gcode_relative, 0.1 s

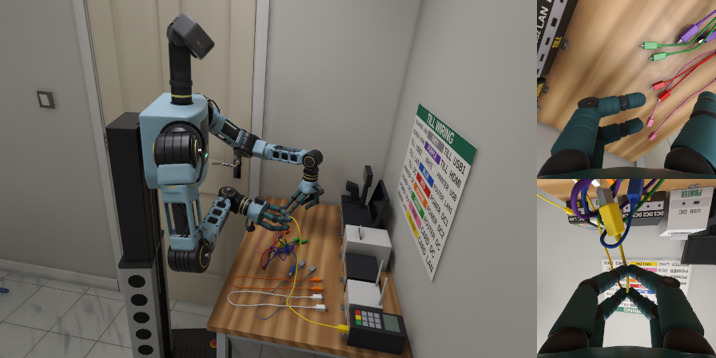R 389 -84 212, 90 -40 -18, 41 91 0, 0, tips 18 -2 130, 19 7 131, -19 5 132, -19 -4 132. L 522 187 118, 0 0 -100, -93 -37 0, 63, tips 18 92 115, 19 13 111, -19 13 111, -19 92 115. Base. Camera 216 -1018 798, 10 91 -41, 99 -8 6

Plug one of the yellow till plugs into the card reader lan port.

T1 G91 G1 X-5.0 Y0.0 Z1.7 A0.5 B1.0 C4.0 S0.0
